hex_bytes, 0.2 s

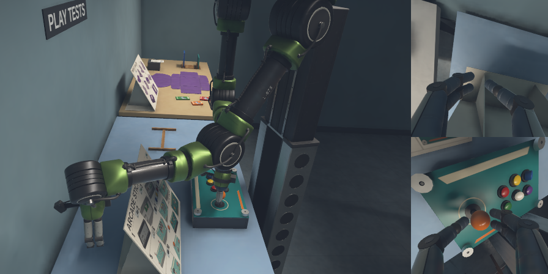R 118 712 927, 7 93 37, 18 -38 91, 37, tips 0 -27 145, 12 26 147, -12 27 146. L -232 629 607, 0 100 0, -23 0 97, 18, tips 0 18 145, 12 -17 146, -12 -17 146. Base. Camera 820, 4 46 89, 100 -8 0

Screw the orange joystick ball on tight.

7F57FA806800800800B5F800800800800800800800800800800800800800800800DB3800800800800800800800800800800800800
